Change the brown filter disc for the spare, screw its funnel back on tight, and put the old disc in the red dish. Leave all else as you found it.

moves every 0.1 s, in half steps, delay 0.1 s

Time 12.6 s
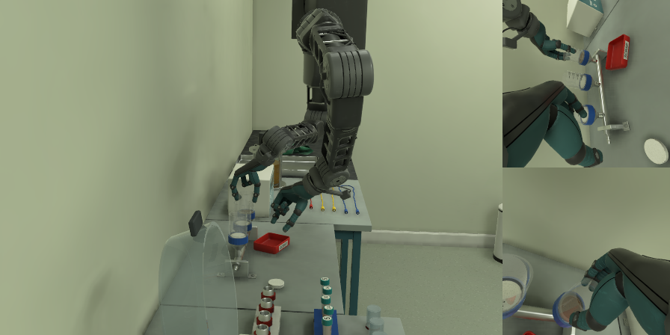C514 R496638706500600500406500534046t517515625i523576625m506576625r490541557e563586778 L521635634448582476541500409038t515489625i515417626m506456574r490460566e552526564

R498500504500390500500
R498502504500390500500e418448603
R500502506499392499500m500483495r500501499
R498502507499392499500
R498502507499396499500e381428551
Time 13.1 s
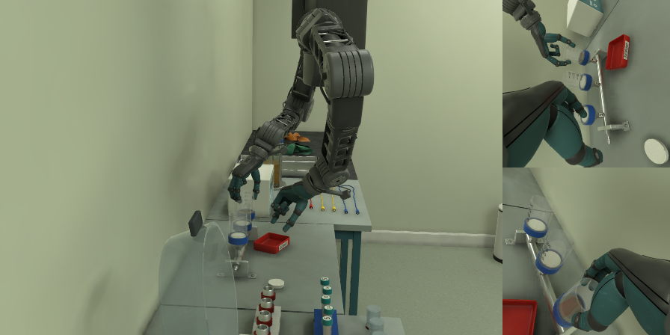C514 R497637705500600500420500440046t515516625i524576625m506577625r490542556e545575806 L521635634448582476541500409038t515489625i515417626m506456574r490460566e552526564

R498502507499402499500
R498502507499410499500
R498502507500416500500
R497502508500420500500
R495502507501420499500t503535489m499480494
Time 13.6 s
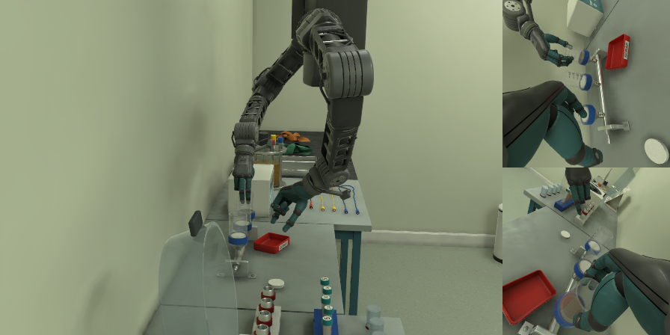C514 R497637705499600500494500400046t513517624i524577625m507578625r490543556e515557811 L521635634448582476541500409038t515489625i515417626m506456574r490460566e552526564

R494502508501420499500e425452449
R495502507501420499500e450476449
R495502507500424500500t504534490i498481496e466494449
R497500506499438499500e476500457
R497500506501464499500
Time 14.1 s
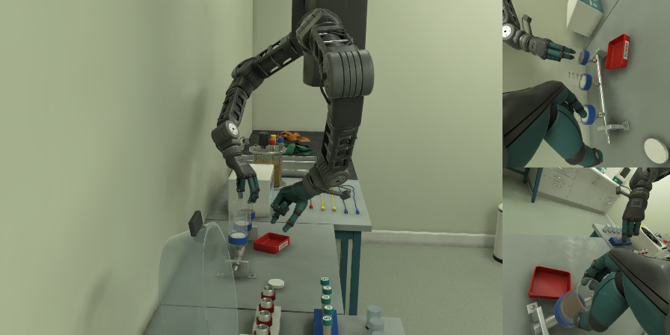C514 R497637705500600500561500420046t513517624i524577625m506579625r490543556e498547799 L521635634448582476541500409038t515489625i515417626m506456574r490460566e552526564

hold
Rt505534490
hold
R499502501t503521496i499488498m500487497
R500502494500502500500t500504500i500498500m500498500
R502502490500508500500t500498500i500502500m500502500
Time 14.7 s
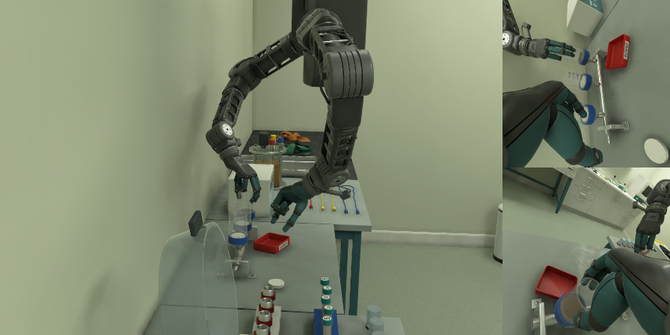C514 R497637705500600500572500431046t513517624i524577625m506579625r490543556e496547796 L521635634448582476541500409038t515489625i515417626m506456574r490460566e552526564

R502502493500522500500t500497500i500504500m500504500
R502502496500542500500t500493499i499507500m500507500r500499502
R501502499500564500500t501495500i499505500m500503500r500499505
R503500500500580500500t502498500i500501500m500499500r500497506e546518555
R501498499500584500500t501501500i500499500m500498500r500498506e577546559
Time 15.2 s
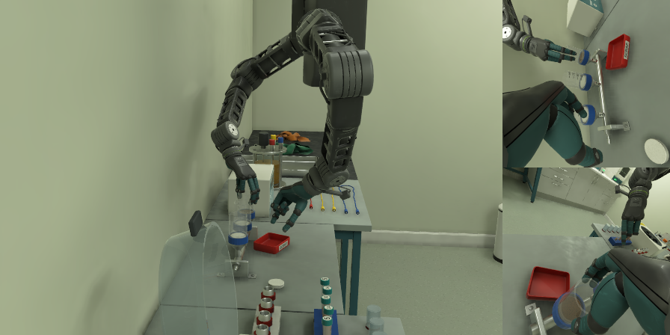C514 R497638704500600500549500413060t513509624i524584625m506584625r490542558e499548801 L521635634448582476541500409038t515489625i515417626m506456574r490460566e552526564

R503500500500582500500t501502500m500499500r500499505
R500500500501582501500e599564536
R497500500501584501500r500500502
R499502501500590500500t500501500
R499500501501596501500
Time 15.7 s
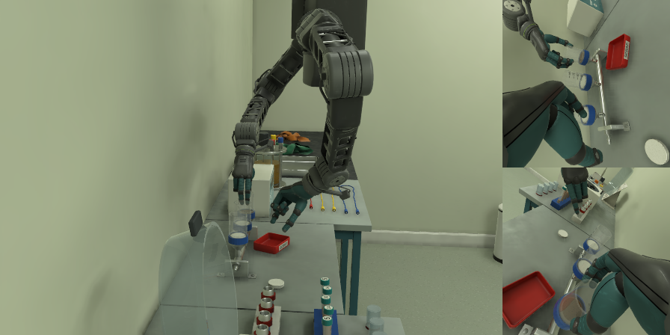C514 R497637704500600500476500403058t515510624i524583625m506583625r490540565e522562811 L521635634448582476541500409038t515489625i515417626m506456574r490460566e552526564

R499500501501600501500
R499500501501602501500
R497500503501602501500e596554430
R499500501501602501500
R499500501503602500500
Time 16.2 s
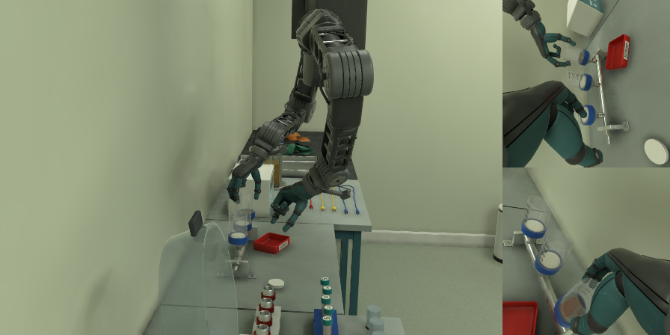C514 R496637705500600499406500467057t515511624i524583625m506583625r490540566e556581796 L521635634448582476541500409038t515489625i515417626m506456574r490460566e552526564

R500500500503602500500e559532390
R500500500503602500500
R499500501503600500500
R500500500504598499500e521508382
R501500499504588499500
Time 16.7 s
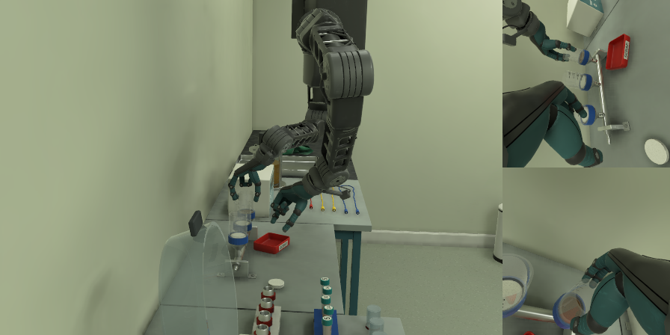C514 R496637706500600499412500547057t515511624i524583625m506583625r490540566e567586773 L521635634448582476541500409038t515489625i515417626m506456574r490460566e552526564

R500500500501568499500
R503500500501536499500
R501500501501512499500
R500500500
hold
